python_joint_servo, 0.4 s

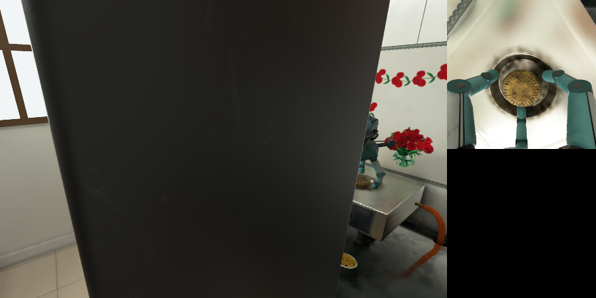R joints 93 72 22 21 -44 147, 72 -720 163, 0 -24 -97, -34 91 -23, 86, tips 0 -53 153, 43 25 153, -44 25 152. Torso joints 623. Base. Camera -236 101 503, 77 -57 -30, -60 -80 0
arm.servo_j([1.622, 1.259, 0.387, 0.371, -0.775, 2.571])
arm.gripper.move(0.086)
arm.move_thumb(0.000, -0.053, 0.153)
arm.move_index(0.043, 0.025, 0.153)
arm.move_middle(-0.044, 0.025, 0.152)
torso.move(0.623)
base.move(0.000, 0.000, 0.000)

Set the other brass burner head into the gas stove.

arm.servo_j([1.622, 1.264, 0.488, 0.335, -0.876, 2.620])
arm.gripper.move(0.100)
arm.move_index(0.053, 0.030, 0.152)
arm.move_middle(-0.053, 0.031, 0.152)
